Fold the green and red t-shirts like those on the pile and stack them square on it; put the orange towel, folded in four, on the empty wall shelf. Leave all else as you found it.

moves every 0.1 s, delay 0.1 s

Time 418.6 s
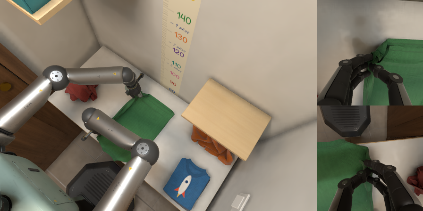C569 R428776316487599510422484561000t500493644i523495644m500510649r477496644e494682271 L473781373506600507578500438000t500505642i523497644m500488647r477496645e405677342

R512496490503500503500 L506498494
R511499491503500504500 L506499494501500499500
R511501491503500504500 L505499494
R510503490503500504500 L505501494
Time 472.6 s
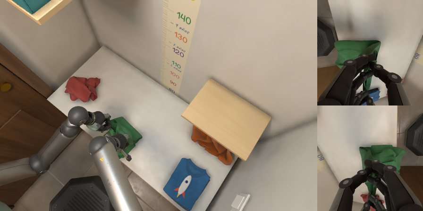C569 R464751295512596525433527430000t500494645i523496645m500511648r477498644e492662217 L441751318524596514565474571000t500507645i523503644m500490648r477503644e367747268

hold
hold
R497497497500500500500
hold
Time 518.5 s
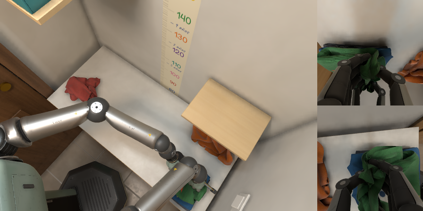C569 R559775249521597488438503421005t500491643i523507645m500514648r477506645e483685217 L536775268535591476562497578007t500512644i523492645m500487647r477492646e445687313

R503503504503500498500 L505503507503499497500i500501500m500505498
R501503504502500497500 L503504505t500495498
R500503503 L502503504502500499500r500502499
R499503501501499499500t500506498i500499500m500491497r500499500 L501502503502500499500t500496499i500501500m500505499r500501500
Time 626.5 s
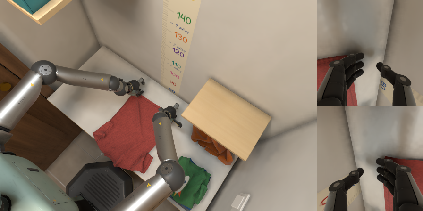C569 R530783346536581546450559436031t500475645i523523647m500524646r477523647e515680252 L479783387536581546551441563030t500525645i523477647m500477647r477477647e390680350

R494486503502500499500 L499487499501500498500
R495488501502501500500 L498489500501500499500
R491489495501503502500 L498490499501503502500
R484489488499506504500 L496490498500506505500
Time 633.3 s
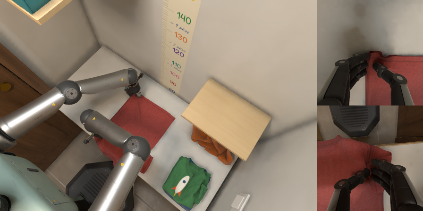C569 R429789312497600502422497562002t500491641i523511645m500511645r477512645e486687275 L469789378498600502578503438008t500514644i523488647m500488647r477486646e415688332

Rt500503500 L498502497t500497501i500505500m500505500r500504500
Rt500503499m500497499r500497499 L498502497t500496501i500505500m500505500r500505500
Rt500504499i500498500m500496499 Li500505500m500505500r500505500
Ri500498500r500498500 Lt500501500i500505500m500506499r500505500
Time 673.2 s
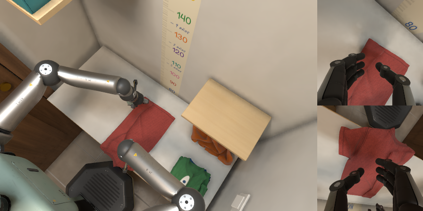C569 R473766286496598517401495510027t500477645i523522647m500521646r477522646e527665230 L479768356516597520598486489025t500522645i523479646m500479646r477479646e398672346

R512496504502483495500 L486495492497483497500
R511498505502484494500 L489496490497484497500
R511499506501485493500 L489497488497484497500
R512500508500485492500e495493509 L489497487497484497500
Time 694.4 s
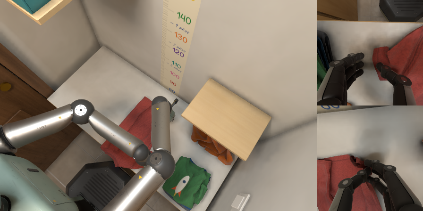C569 R520782337512599512578498438000t500494644i523495644m500511648r477495644e507678261 L501789271518598494423518562029t500524645i523477647m500477647r477477647e430689312

L508501500
L507501500t500502501
L505501500
Lt500502501
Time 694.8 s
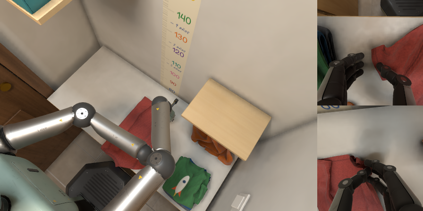C569 R520782337512599512578498438000t500494644i523495644m500511648r477495644e507678261 L504789271518598494423518562029t500524645i523477647m500477647r477477647e431689309

L500502501
hold
hold
L498498500
L497494501
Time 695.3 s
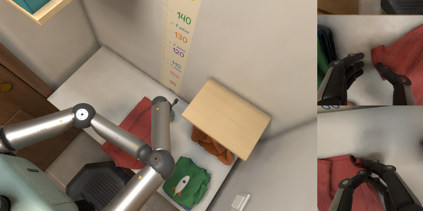C569 R520782337512599512578499438000t500494644i523495644m500511648r477495644e507678261 L505789272518598494423518562029t500524645i523477647m500477647r477477647e432689308

L496491501500499500500t500502501
L494490501501498501500t500500499
L492493501501493502500
L489497501502488504500t500499499
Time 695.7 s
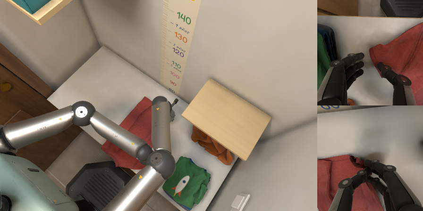C569 R520782337512599512578499438000t500494644i523495644m500511648r477495644e507678261 L503786272517598495421517560030t500526645i523477647m500477647r477477647e431688309

L488500501502486505500t500499500e505499492
L488500500502485505500
L489500501503485505500
L492501500502486505500e505510487
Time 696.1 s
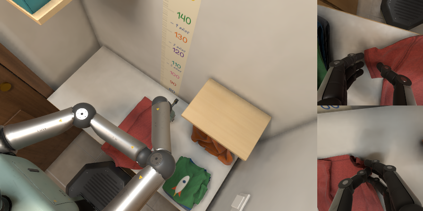C569 R520782337511599512578499438000t500494644i523495644m500511648r477495644e507678261 L499786273510599501409509541029t500525645i523477647m500477647r477477647e432687307

L495505500501491503500e503514490
L497509500e501514494
L498509500e500513496
L498508499500500500500e500510496
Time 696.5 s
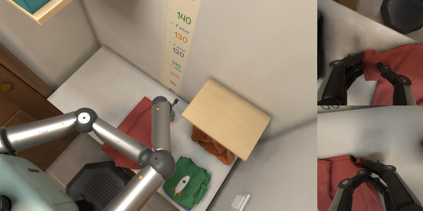C569 R520782337512599512578499438000t500494644i523495644m500511648r477495644e507678261 L497789273506600503405505532029t500524645i523477647m500477647r477477647e433692304

Le500507497
L499503500
hold
Li500501500
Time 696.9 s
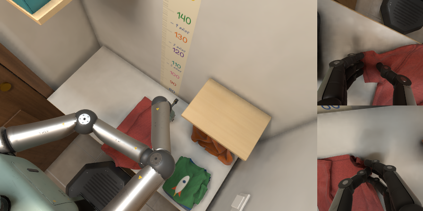C569 R520782337512599512578499438000t500494644i523495644m500511648r477495644e507678261 L497790273505600504405504531028t500524644i523477647m500477647r477477647e433694303

hold
Lt500501501
Lm500501500
Lr500501500
L498502500t500493498i500504499m500504499r500504499
Lt500487496i500508498m500507498r500508498
L497502500t500483494i500509497m500509497r500509497
L497501501i500508498m500508498r500508498
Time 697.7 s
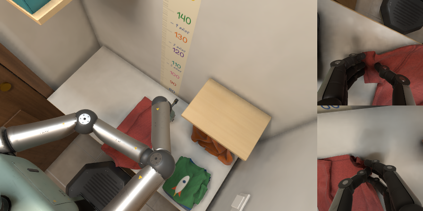C569 R520782337511599512578499438000t500494644i523495644m500511648r477495644e507678261 L497790273505600504405504531017t500517642i523482645m500482645r477482645e433695303

L497500501t500491497i500506499m500506499r500506499
L496500501t500494499i500505500m500505500r500504500
Li500504500m500504500r500504500
L497500500t500496499i500504499m500505499r500504499
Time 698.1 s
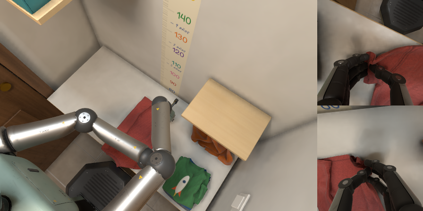C569 R520782337512599512578499438000t500494644i523495644m500511648r477495644e507678261 L496791273506600503405505531000t500506639i523489644m500488645r477489644e432695305

L497500500t500495499i500504500m500506499r500504500
L497500501
L497500501t500494498i500503500m500507498r500503500
L496500501t500494498i500503500m500508498r500503499
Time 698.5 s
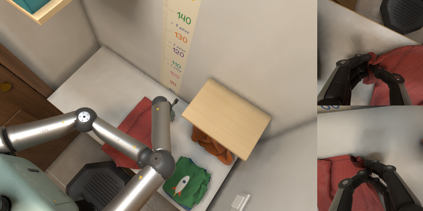C569 R520782337512599512578499438000t500494644i523495644m500511648r477495644e507678261 L495790273506600503405505531000t500506640i523493644m500488645r477493644e432695305

Lt500493497r500503499
L497500500i500503499
L497500500t500493497m500509497r500502500
L497500500
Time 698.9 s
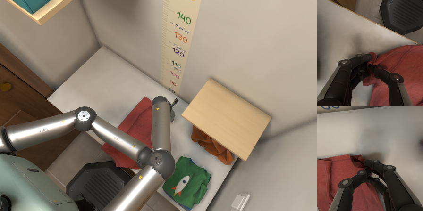C569 R520782337512599512578499438000t500494644i523495644m500511648r477495644e507678261 L495790273506600503405505531000t500505641i523495644m500488646r477495643e431695306

Lt500493497m500510497
hold
Li500502500r500501500
Lt500492497
Lm500511497r500502500
hold
Lt500492496i500502499r500502499
Lm500512496r500502499
Lt500491495
Li500502500
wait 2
L497498501499501499500
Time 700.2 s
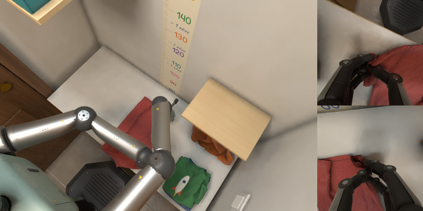C569 R520782337512599512578499438000t500494644i523495644m500511648r477495644e507678261 L494790273506600503405505532000t500504642i523498644m500487647r477498643e431695307

L495494502496502497500
L494488504494503494500m500513496
L493484505492504492500
L492483505493504493500r500501500
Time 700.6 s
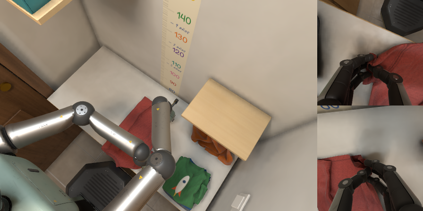C569 R520782337511599512578499438000t500494644i523495644m500511648r477495644e507678261 L493788274511599498406511534000t500504642i523499644m500488647r477498643e427695314

L491483505495504495500
R498499499 L492484505497504496500
R498499499 L491485506498503497500i500501500
R497498500 L490486506498503497500
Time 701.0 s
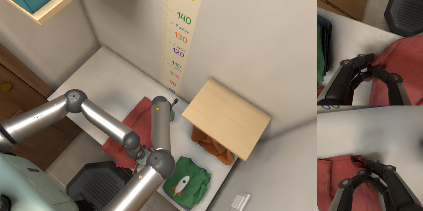C569 R520782337512599512578498438000t500494644i523495644m500511648r477495644e507678261 L490781277519598490410522538000t500504642i523499644m500488647r477499643e419694326

R496498501 L489487507498504497500
L489488508498504498500t500490495
R497498501 L489489508499504498500i500501499e487493514
R497498501 L489491508499504498500e487494513
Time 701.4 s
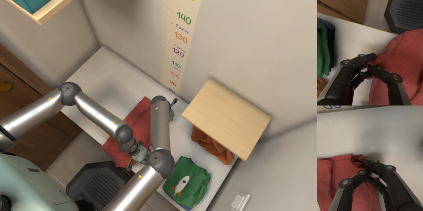C569 R519781337512599512578498438000t500494644i523495644m500511648r477495644e507678261 L486775280522596486413526542000t500504642i523499644m500488647r477499643e413692333

R496498501 L488492508499505499500e487495512
R495498501 L487492509500505499500r500501500
R495498502 L486492510500505499500
R495498502 L485493510500504499500
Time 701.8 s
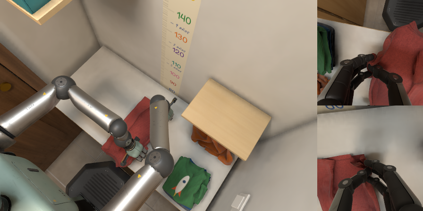C569 R518781338512599512578498438000t500494644i523495644m500511648r477495644e506678262 L481772284524596483417529548000t500504642i523500643m500487648r477499643e407689339

R495498502 L485494510500504499500i500501500m500514495
R495499502 L486496510500505499500
R495499502501500499500 L487498510500505499500
R495499502 L487500510500504499500
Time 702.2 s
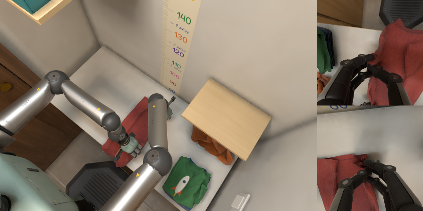C569 R516781339512599512578498438000t500494644i523495644m500511648r477495644e504678263 L475769288524595481421530554000t500504642i523500643m500487648r477500643e400688344

R495499503 L486501510500504498500
R494500503 L486503509501504498500
R493501503 L486504510501504498500
R493501503501500500500 L486505510501504498500
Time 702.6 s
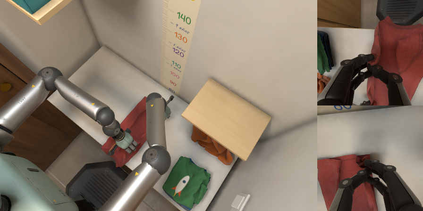C569 R514781341512598513578498438000t500494644i523495644m500511648r477495644e503678264 L470770293525595480426532558000t500504642i523500643m500488648r477500643e392689348

R493501503 L486506509500504498500
R493501503501500499500 L487506509500504499500
R494501504 L488506509501504499500e485500506
R494502503 L489507508500505498500e486500505
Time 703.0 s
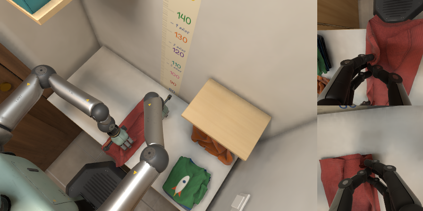C569 R511782343513598514578499438000t500494644i523495644m500511648r477495644e501679266 L464773297526594479430534563000t500504642i523500643m500487648r477500643e384690351

R495503502 L489508507500505498500
R495503502 L489509507500504499500
R495503503 L490511507500504499500
R495504503 L491513507499505499500
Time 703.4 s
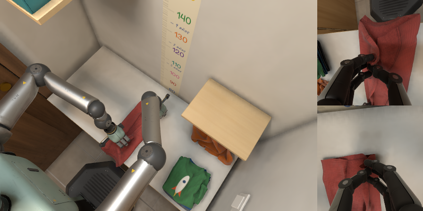C569 R509783345513598514578498438000t500494644i523495644m500511648r477495644e499680267 L459777301527594477435535568000t500503642i523500643m500487648r477500643e378691353

R495505502 L492513506499504499500
R496504501 L494510505500503499500
R497502500 L495507502500503499500
R499500499 L497504501
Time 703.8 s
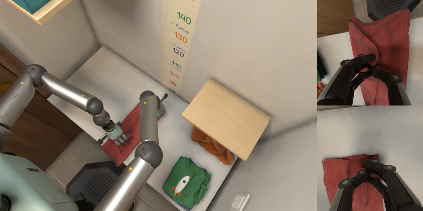C569 R507785347513598514578498438000t500494644i523495644m500511648r477495644e497682269 L456782304527593475440537571000t500503642i523500643m500487648r477500643e373694354

hold
hold
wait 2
L500499498
R500499497 L501499497
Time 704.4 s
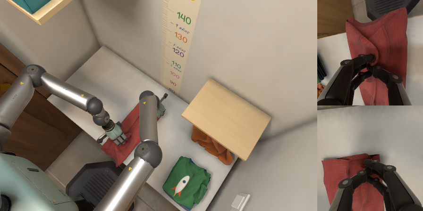C569 R507786347513598514578498438000t500494644i523495644m500511648r477495644e496683269 L455783304527593474441537572000t500503642i523500643m500487648r477500643e372694354

hold
hold
hold
hold
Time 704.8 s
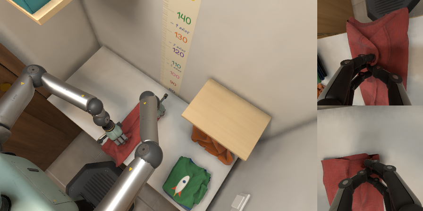C569 R507786346513598514578498438000t500494644i523495644m500511648r477495644e497682269 L455783304527593474441537572000t500503642i523500643m500487648r477500643e372694354

R501499498 L501499498500499499500
R502499497 L503500497
R504500495499500500500 L504500495499499499500
R505501494499500499500 L506500494499498499500
R505501494 L506501494499498499500
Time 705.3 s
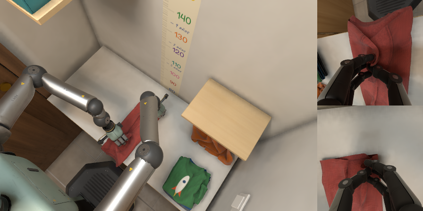C569 R508786346513598513578498438000t500494644i523495644m500511648r477495644e497682269 L456783303528592474441538571000t500503642i523500643m500487648r477500643e373695353

R505500495 L506501494499498499500
R505500495499500499500 L506501494499498498500
R505500494 L506502494499498498500
R504500494 L506502495498499499500
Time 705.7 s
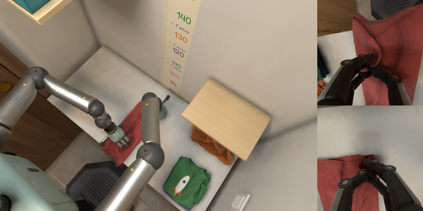C569 R511787344515598512578496438000t500494644i523495644m500511648r477495644e498682268 L459784301531591473440541569000t500503641i523500643m500487648r477500643e374697353

R504500495 L506502495498499499500
R504500496 L504502495499499499500
R502499497499500499500 L502501496500499499500
R500499497 L501500498
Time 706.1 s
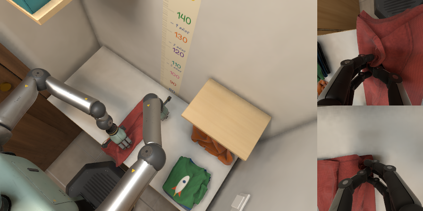C569 R513787342515598512578496438000t500494644i523495644m500511648r477495643e500682267 L462785299533590472439543567000t500503641i523500643m500487648r477500643e375699352

R499499498500500500500
hold
R500499499
L500499499
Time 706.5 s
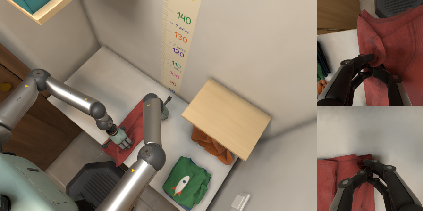C569 R513787342515598511578495438000t500494644i523495644m500511648r477495643e499682267 L462786299534590472439543566000t500503641i523500643m500487648r477500643e375699352

R500498498 L501495498500499501500
R501496497 L502491497500498502500
R502493497 L504487495501497503500
R503493496500500501500 L505485494502497503500
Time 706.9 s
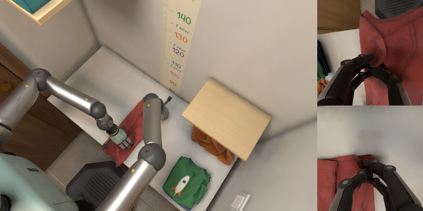C569 R513786342515598511578495438000t500494644i523495644m500511648r477495643e500682267 L463784298533590472437543565000t500503641i523500643m500487648r477500643e376698352

R503493496 L507484493502497503500
R504493496500500501500 L508485493502497504500e519487497
R504495496 L507489492502496504500e520490495
R504496495500500501500 L508491492502496503500e519493494
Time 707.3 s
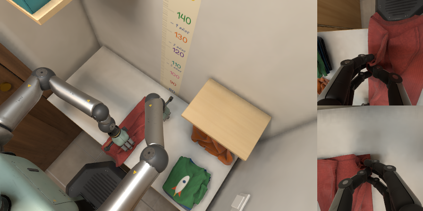C569 R515784340514598511578496438000t500494644i523495644m500511648r477495643e502680265 L466778296529593476432538563000t500503641i523500643m500487648r477500643e383694351

R504498495 L509493491501497503500e519495493
R504498495 L510494491501496503500e520495492
R505499494 L511496491501496503500
R506499494499500500500 L511496490500496502500
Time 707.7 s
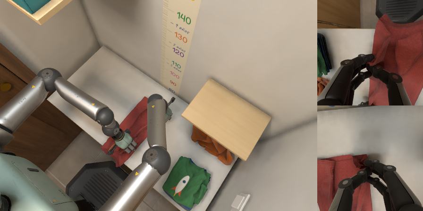C569 R517783339513598511578497438000t500494644i523495644m500511648r477495643e504679264 L470775293526594480427533560000t500503641i523500643m500487648r477500643e392691348

R506499494 L512496489500495502500
R505500494 L512497488501495502500
R505500494 L513498488501496503500
R506500494499500501500 L513498489501496503500
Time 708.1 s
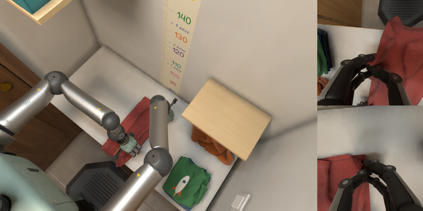C569 R519783337513599510578496438000t500494644i523495644m500511648r477495643e505679262 L475773288524595482422530554000t500503641i523500643m500487648r477500643e400691343

R505500494 L511499490501496502500
R504500495499500500500 L510501491500496501500
R503501496 L510504491500496501500
R503503496499500500500 L510506490501496501500
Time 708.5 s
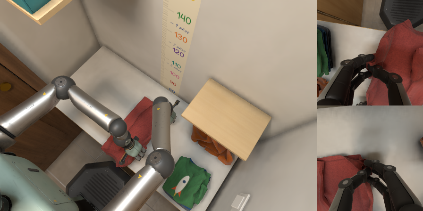C569 R522783335512599509578496438000t500494644i523495644m500511648r477495643e506679261 L481773284522596484418527550000t500503641i523500643m500487648r477500643e407691338

R503504495 L510508491501496501500
R503504496 L509509492500496501500
R502504497499500500500 L507508493500497501500
R501502498 L504505495500498501500
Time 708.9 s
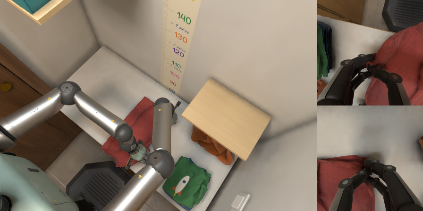C569 R524786333512599508578496438000t500494644i523495644m500511648r477495643e507680261 L486777280521597486414525545000t500503641i523500643m500487648r477500643e413693332

R499499500 L499500499500499500500
R497497500 L495496502500501499500
R495496501501500500500 L492493505500503498500
R495495502 L490492507499503498500
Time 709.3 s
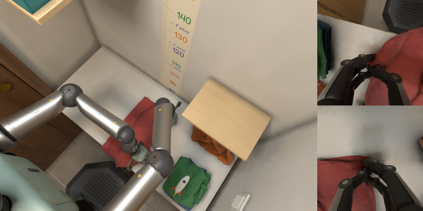C569 R524786333512599507578495438000t500494644i523495644m500511648r477495643e506681262 L486778279520597486413524544000t500503641i523500643m500487648r477500643e414693332

R494495503501500499500 L489492508499503498500
R494495503 L489493508499504498500e488493512
R494496503 L489495507499504498500e488495511
R494497503501500500500 L489497507500504498500
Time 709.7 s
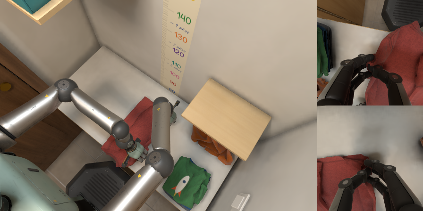C569 R522784334513599509578495438000t500494644i523495644m500511648r477495643e506680262 L482775283523596484417528548000t500503641i523500643m500487648r477500643e408691337

R494498502 L489498508500504498500
R495498502501500500500 L488499508499504498500
R494499503 L488500508499504498500
R493499503 L488500509500504498500
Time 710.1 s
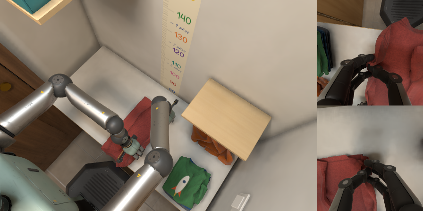C569 R520784336512599510578496438000t500494644i523495644m500511648r477495643e505679262 L478774286524595482421530553000t500503641i523500643m500487648r477500643e402691342

R493499503501500499500 L488501508500504498500
R494499503 L488501508499504497500
R494499503501500500500 L489501507499504497500
R494499503 L489502508500504498500
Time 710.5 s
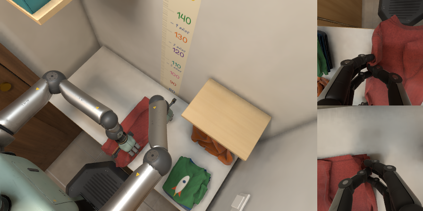C569 R518784338513599511578496438000t500494644i523495644m500511648r477495643e504680263 L473775290527594480425534557000t500503641i523500643m500487648r477500643e395692346

R494499503501500500500 L490503507500504498500
R495500502 L490503507499504498500
R495500502 L491504506499503498500
R495501502 L491506506500503498500
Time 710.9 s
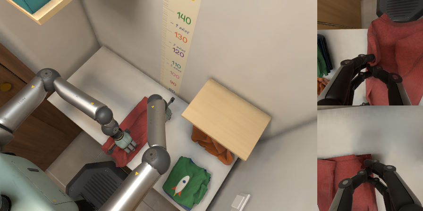C569 R516784340513598512578497438000t500494644i523495644m500511648r477495643e503680264 L468776294528593477430536561000t500503641i523500643m500487648r477500643e388693349

R495502502501500499500 L491508506500503497500
R496502502 L492510505499503497500
R496502501 L492511505499503498500
R496503501 L493511505499503498500
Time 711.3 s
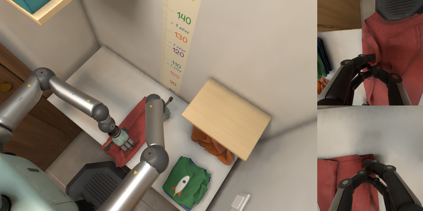C569 R514785341514598512578497438000t500494644i523495644m500511648r477495643e502681265 L465780296531592475434540564000t500503641i523500643m500487648r477500643e381696351

R496503501 L494509504500502498500
R497502500 L496506503500502499500
L498503500
hold
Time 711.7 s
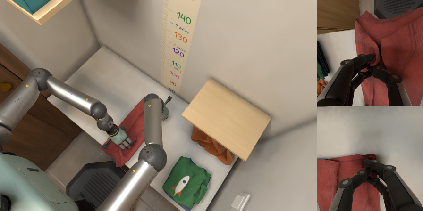C569 R512787342514598512578497438000t500494644i523495644m500511648r477495644e500682266 L462784299532591473438542566000t500503641i523500643m500487648r477500643e377698352

hold
hold
R499499499t500510495i500501500m500488496r500501501 L499499500501500501500t500492496m500513495
R498499500t500506498i500505501m500491497r500505502 L498500500502499502500t500498500i500496502m500509497r500496502
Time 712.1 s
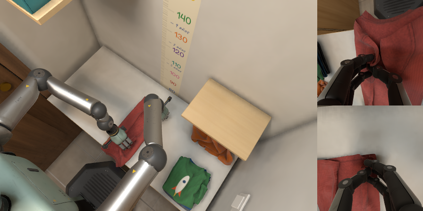C569 R513787342514598512578497438000t500494644i523495644m500511648r477495644e500682266 L462785298532591473438541567000t500503641i523500643m500487648r477500643e377698352

R498499500t500497500i500512502m500497498r500512503 L498500500502499502500t500508503i500489503m500502498r500490503e508494499
R498499500t500499500i500509502m500495498r500510502 L498500500502499503500t500508503i500491503m500503499r500491503e508494499
R498499500t500495501i500509502m500498498r500510502 L499499501502499503500t500513503i500490502m500500498r500490502
R498500500t500497501i500504501m500496498r500505501 L498500501502499503500t500507502i500497501m500501499r500496501
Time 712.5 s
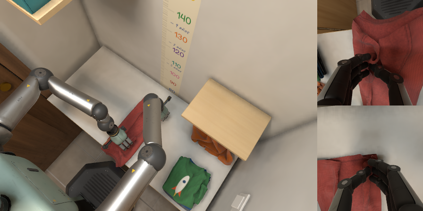C569 R512787343514598512578497438000t500492645i523505646m500510648r477504646e500682267 L462785299528593476435537567002t500509644i523492646m500489647r477492646e379697351

R498500500t500493500i500506500m500500498r500506500 L498500500502500503500t500506501i500495500m500497500r500495500
R498499500t500496500i500502500m500499499r500502500 L498500500502500503500t500502500i500498500m500498500r500498500
R498499499t500495500i500505500m500503500r500504500 L498500500502499502500t500504500i500495500m500495500r500495500
R498499499t500499500i500502500 L498500500503499502500t500501500i500498500m500498500r500498500
